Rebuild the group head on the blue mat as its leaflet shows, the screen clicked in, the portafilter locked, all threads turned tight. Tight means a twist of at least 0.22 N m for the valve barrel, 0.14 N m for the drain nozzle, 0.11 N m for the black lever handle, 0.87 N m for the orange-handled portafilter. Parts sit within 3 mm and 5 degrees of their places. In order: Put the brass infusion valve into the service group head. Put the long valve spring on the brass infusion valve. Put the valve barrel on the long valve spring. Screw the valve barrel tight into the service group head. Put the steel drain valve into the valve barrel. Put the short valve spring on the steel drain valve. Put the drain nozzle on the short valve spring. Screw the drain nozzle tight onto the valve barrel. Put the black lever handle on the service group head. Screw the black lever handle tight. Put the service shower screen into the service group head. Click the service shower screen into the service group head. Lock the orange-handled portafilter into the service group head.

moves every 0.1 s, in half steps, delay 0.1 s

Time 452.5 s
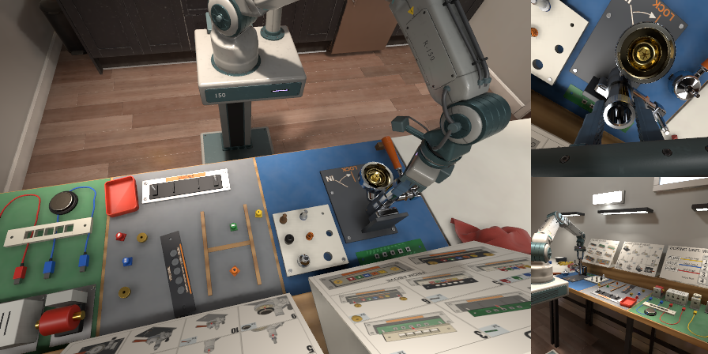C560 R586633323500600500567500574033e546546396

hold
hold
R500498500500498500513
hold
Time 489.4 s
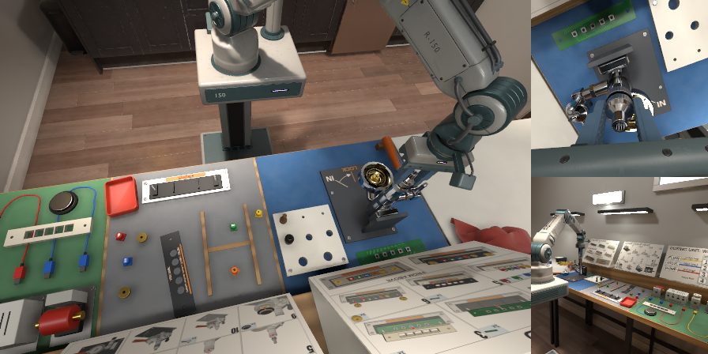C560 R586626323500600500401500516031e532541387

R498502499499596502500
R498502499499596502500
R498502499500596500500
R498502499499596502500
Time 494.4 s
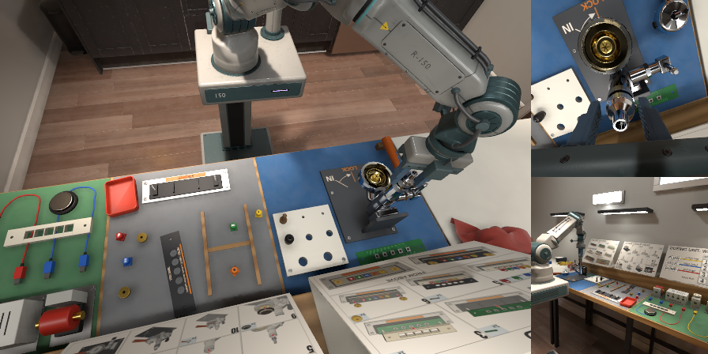C560 R586627323500600500600500498044e516546372

R500500500500478500500
R500500500
hold
R500500500500502500480
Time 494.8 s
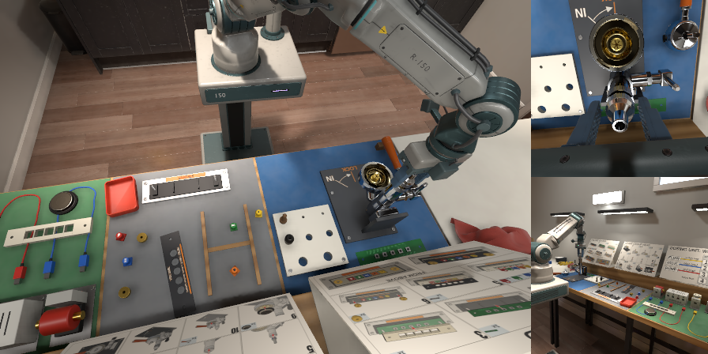C560 R586627323500600500598500519044e516547372

hold
hold
hold
R497498500500514500492
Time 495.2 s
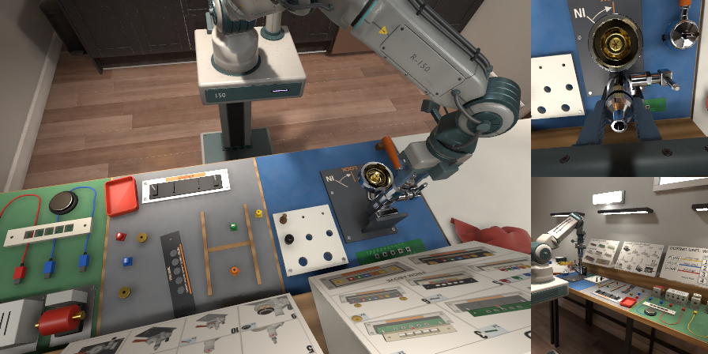C560 R586627323500600500598500519031e516547372

R497498500500554500500
R497498500500590500500
R497498500500608500500
R500498500499612502500
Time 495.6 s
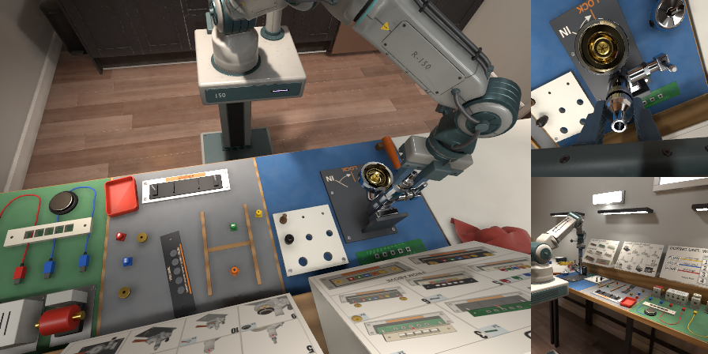C560 R586627323500600500597500474031e517546373

R500498500499612502500
R500498500499610502500
R500498500498610499500
R500498500498610499500
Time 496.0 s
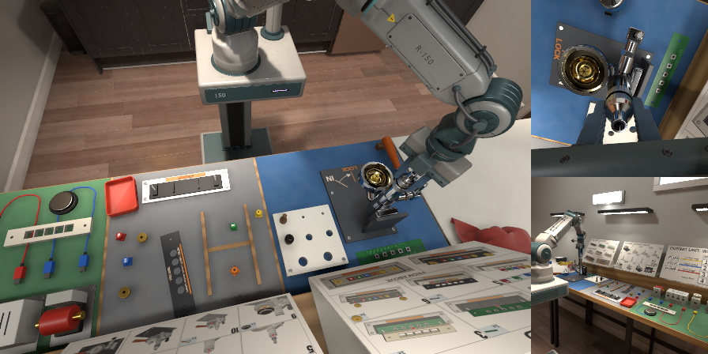C560 R586627323499600500547501412031e521544377

R501498498499610502500
R500498497499610502500
R500498497497610500500
R500498497497612500500
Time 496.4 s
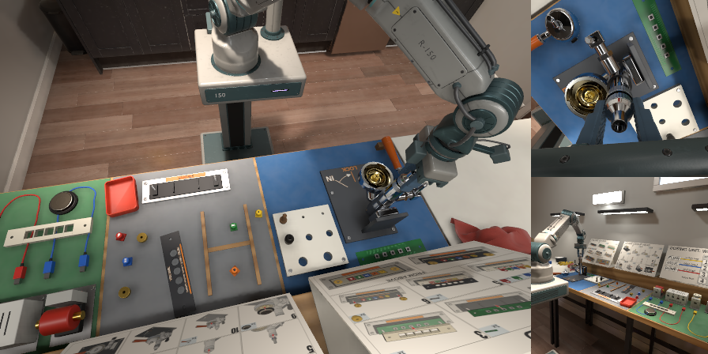C560 R586627323499600501469500405031e525542381

R500498497497612500500
R500498497497610500500
R501498496497610500500
R499498494497610500500
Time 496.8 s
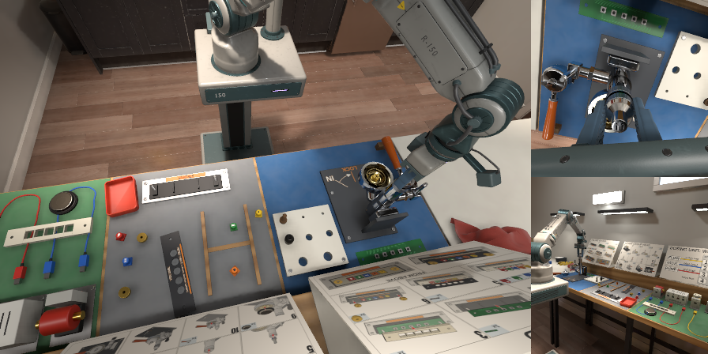C560 R586627323500600501410500456031e529541384

R498498496497612500500
R498498496497612500500
R498498496499610502500
R498498496499610502500
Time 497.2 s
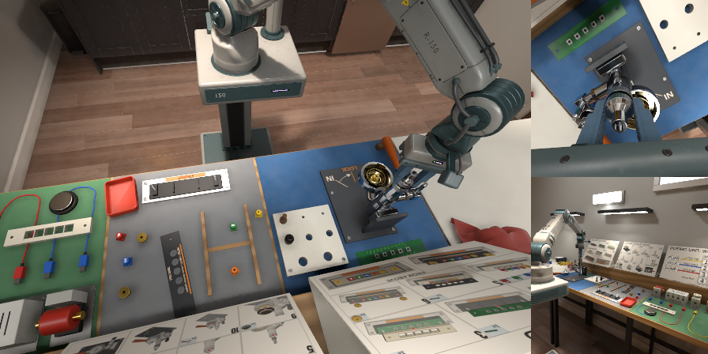C560 R586627323500600501406500535031e533541388

R498498496499610502500
R498498496499612502500
R495496496499612502500
R495496496499610502500
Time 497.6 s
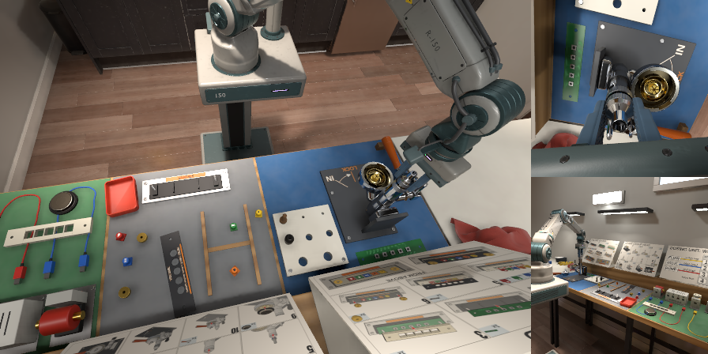C560 R587627323501600500461500592031e537542391

R497496497500610503500
R497496497500610503500
R497496497500610503500
R496496499499598502500
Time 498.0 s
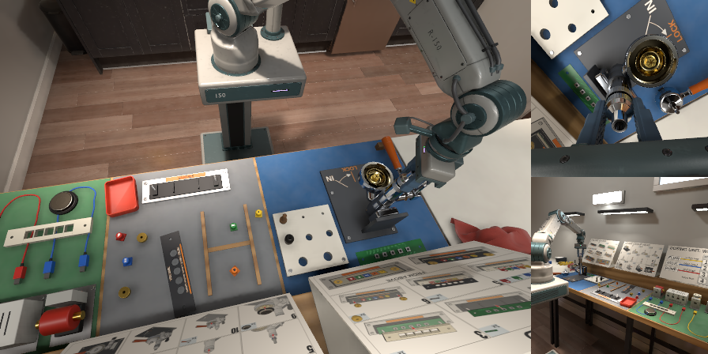C560 R587627323500600500539500592031e542543395

R496496499499558502500
hold
hold
R496496499499500502514
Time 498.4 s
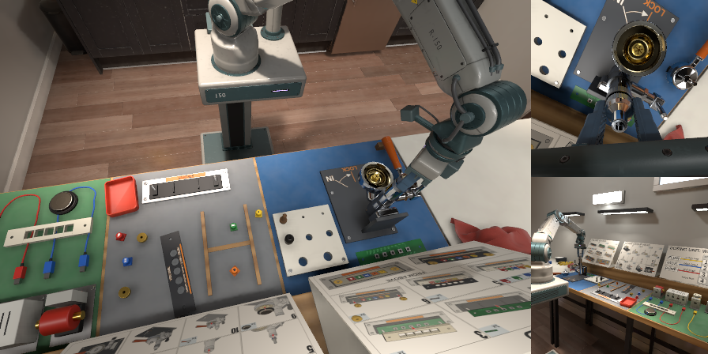C560 R587627323500600500569500572031e544544396

hold
hold
hold
R502502501500498500500
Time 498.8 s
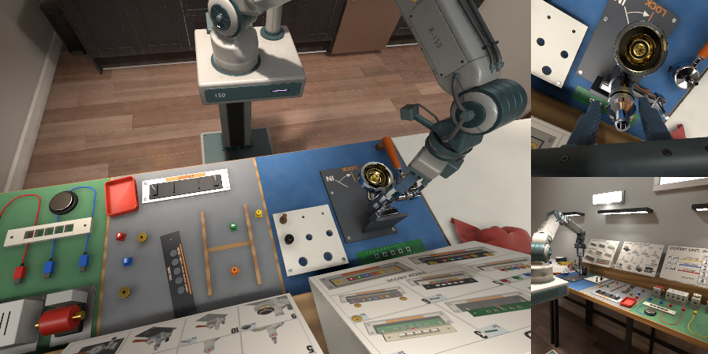C560 R586627323500600500569500572045e544544397

R500500500500468500500
R500500500502426501500
R498500499502400501500
R498500499501394498500
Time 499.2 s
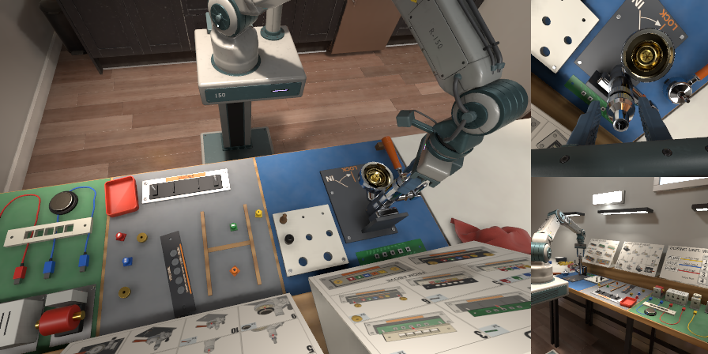C560 R586627323499600500541500591045e543544395

R499500502501392498500
R499500502500392500500
R500500500500394500500
R500498500500394500500
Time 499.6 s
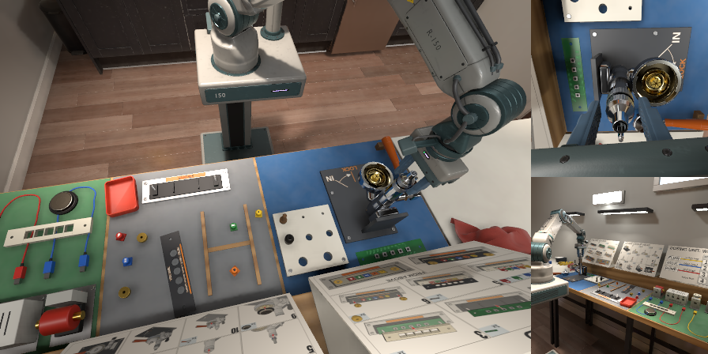C560 R586627323499600500464500593045e539542392

R500498500500392500500
R500500500502392501500
R498500499503394500500
R498500499503394500500
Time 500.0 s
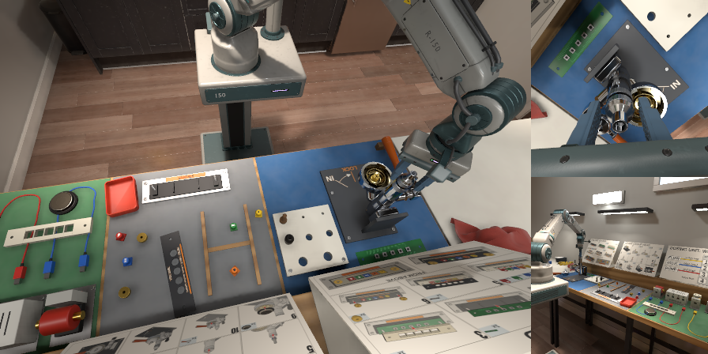C560 R586627323499600500409499541045e535541389

R499498502500392500500
R500500503500392500500
R500500500500394500500
R498500499501394498500
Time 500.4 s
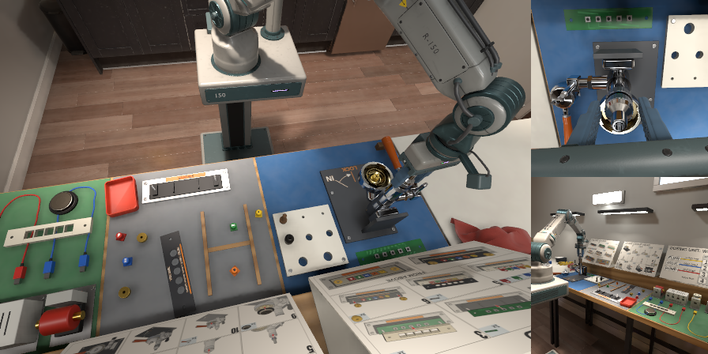C560 R586627323499600500407499464045e530541386

R500500500503392500500
R500500500502392501500
R500500500500394500500
R500500500500394500500
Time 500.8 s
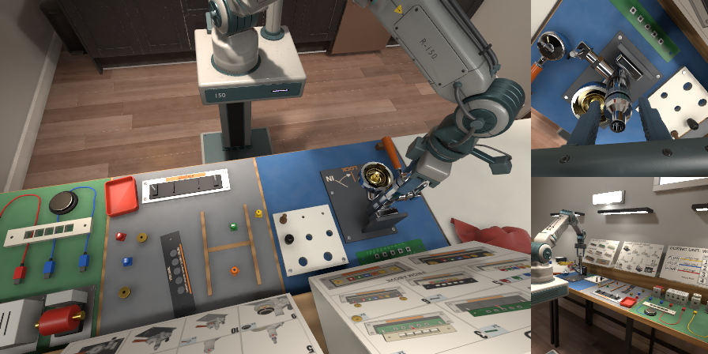C560 R586627323499600500459500409045e526542382

R499500502500392500500
R500500500500392500500
R500500500500394500500
R500500500502394501500
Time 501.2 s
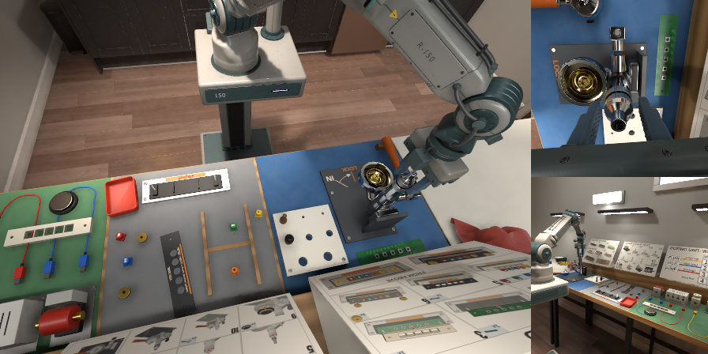C560 R586627323500600500536500407045e522543379

R498500499502392501500
R500500500501392498500
R499500502501394498500
R499500502500394500500
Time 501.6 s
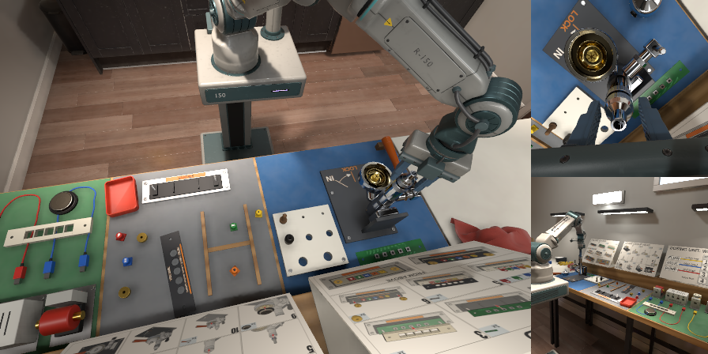C560 R586627323500600500591500459045e519545375

R500500500500412500500
R499502502500440500500
R499502502500470500500
R502502501500488500500
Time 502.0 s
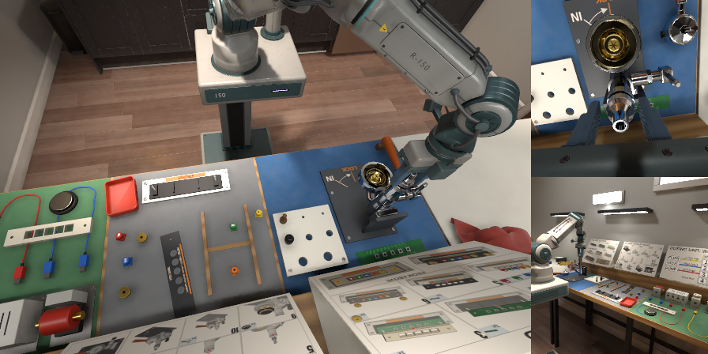C560 R586627323500600500599500514045e516546372

R502500501
R500500500500500500480
hold
hold
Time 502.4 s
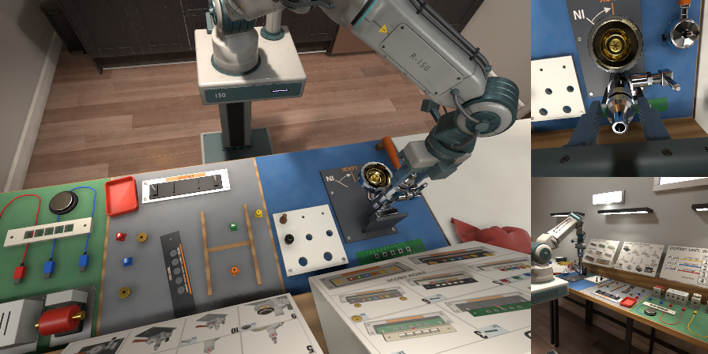C560 R586627323500600500599500516031e516547372

hold
R497500500500502500500
R497500500500534500492
R497500500500576500500
R497500500500604500500
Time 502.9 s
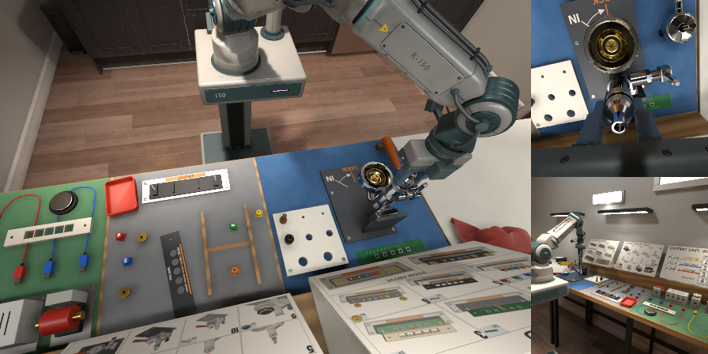C560 R586627323500600500600500500031e516546372

R497500500500610500500
R497500500500612500500
R497500500499612502500
R497498500499612502500
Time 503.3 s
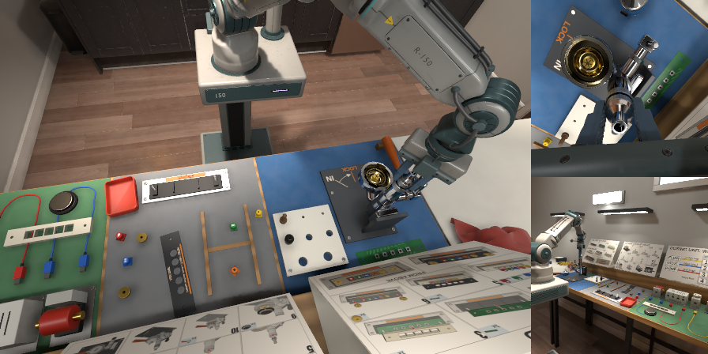C560 R586627323500600500570500429031e520544376

R497498500499612502500
R497498500499614502500
R497498500499614502500
R497498500499612502500
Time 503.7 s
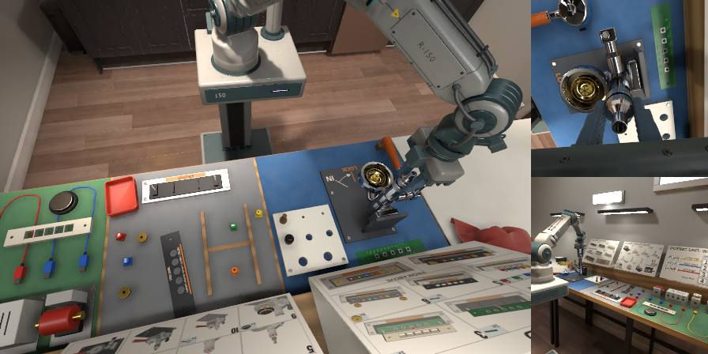C560 R586627323500600500497500400031e524543380

R497498500497612500500
R497498500497612500500
R497498500499612502500
R497498500499612502500
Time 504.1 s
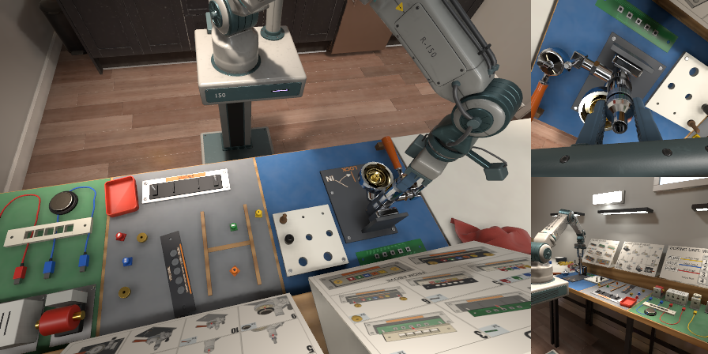C560 R586627323500600500426500433031e528541383

R497498500499612502500
R497498500499612502500
R497498500499612502500
R497498500500612500500
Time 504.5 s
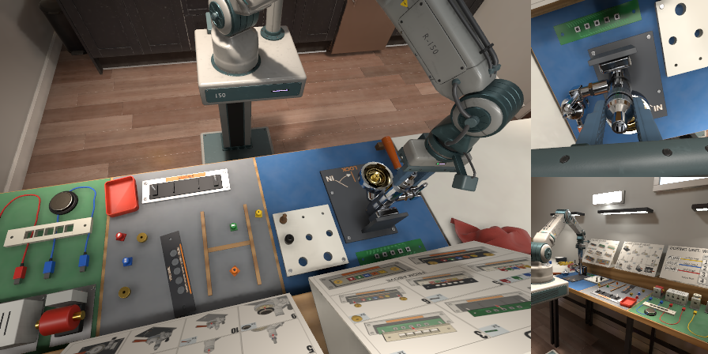C560 R586628323500600500400500509031e532541387

R497498500500610500500
R497498500499610502500
R497498500499610502500
R497498500500612500500
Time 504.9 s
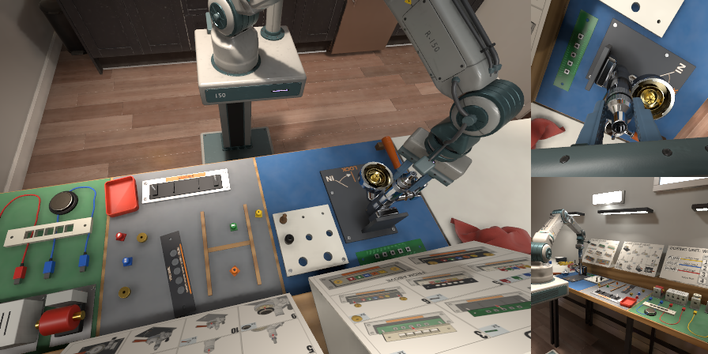C560 R586628323500600500437500578031e536542391

R499498502500612500500
R499496502499610502500
R497496500499610502500
R497496500500610500500
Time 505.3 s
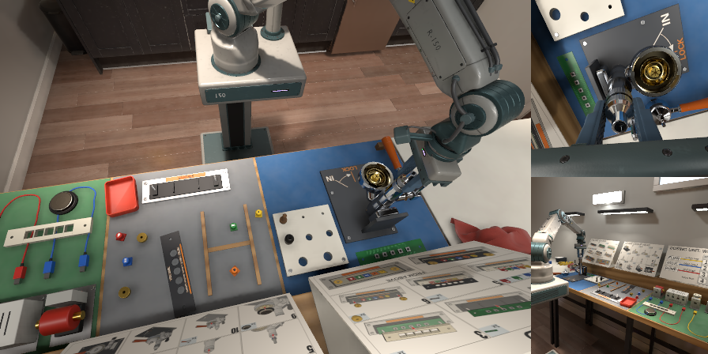C560 R586628323500600500513500599031e541543394

R497496500500610500500
R497496500499578502500
R497496500499536502500
hold
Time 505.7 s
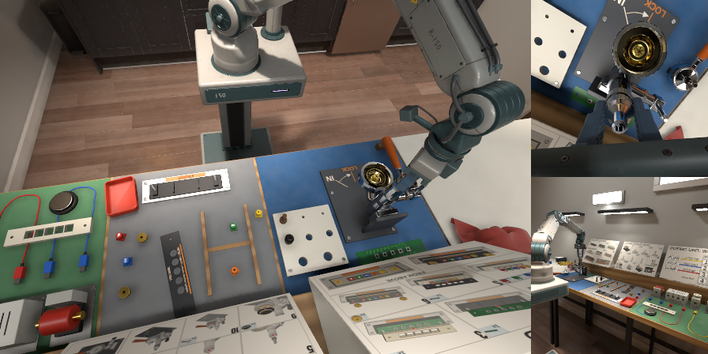C560 R586628323500600500570500571031e544544397

hold
R497496500500498500513
hold
hold
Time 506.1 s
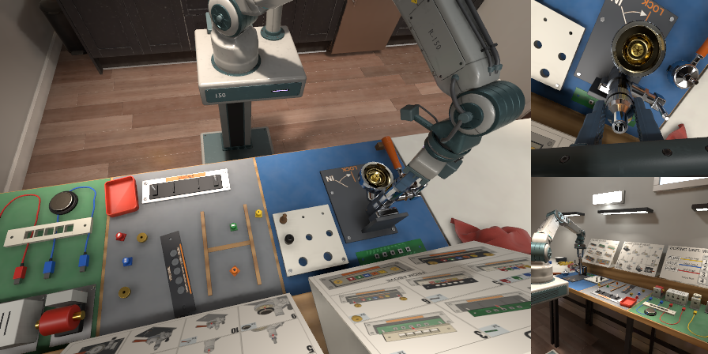C560 R586627323500600500571500570044e545544397

hold
hold
R500500500500468500500
R500500500500426500500
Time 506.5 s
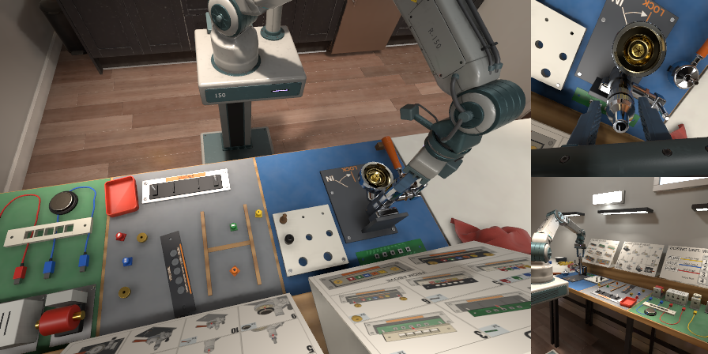C560 R586627323500600500570500572044e544544397

R500500500500400500500
R500500500500394500500
R500500500500392500500
R500500500500392500500
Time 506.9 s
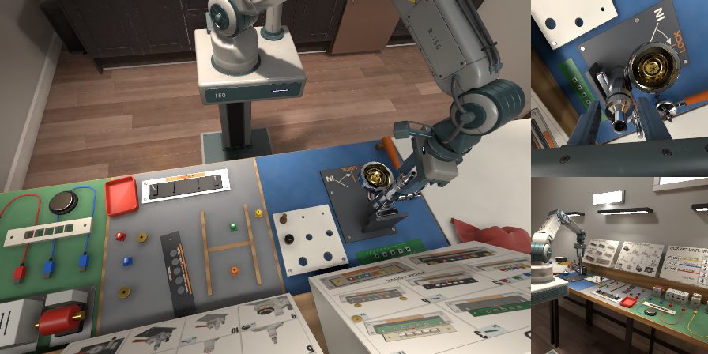C560 R586627323500600500505500600044e541543394

R500500500502392501500
R500498500502392501500
R500498500501392498500
R497500500501392498500
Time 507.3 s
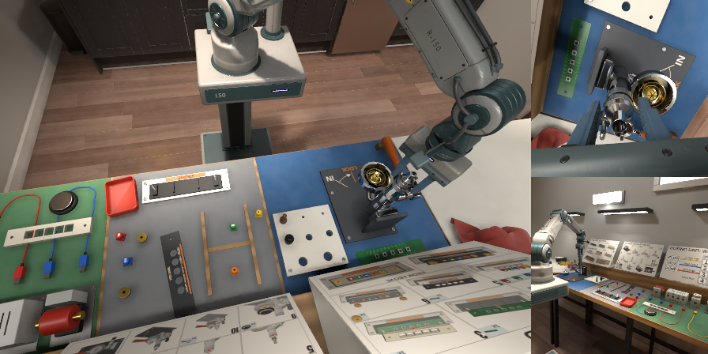C560 R586627323499600500433500574044e537542391

R497500500500392500500
R500500500500394500500
R500500500502394501500
R500500500502392501500
